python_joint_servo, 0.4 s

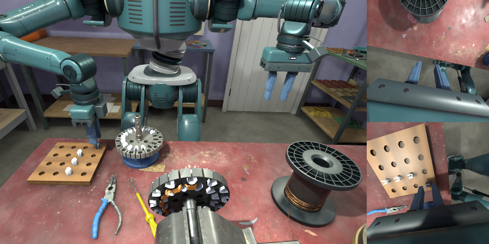R joints 64 48 -89 121 -115 83 163, 350 -167 57, 0 0 -100, -100 -1 0, 20. L joints 75 83 -73 128 -90 94 -136, 332 340 206, -1 1 -100, 0 -100 -1, 33. Torso joints 391. Base. Camera 844 77 432, -85 3 -53, 0 100 4
right.servo_j([1.112, 0.840, -1.551, 2.106, -2.003, 1.453, 2.851])
right.gripper.move(0.020)
left.servo_j([1.314, 1.448, -1.270, 2.230, -1.566, 1.639, -2.366])
left.gripper.move(0.033)
torso.move(0.391)
base.move(0.000, 0.000, 0.000)

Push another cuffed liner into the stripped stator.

right.servo_j([1.081, 0.831, -1.566, 2.078, -2.038, 1.425, 2.844])
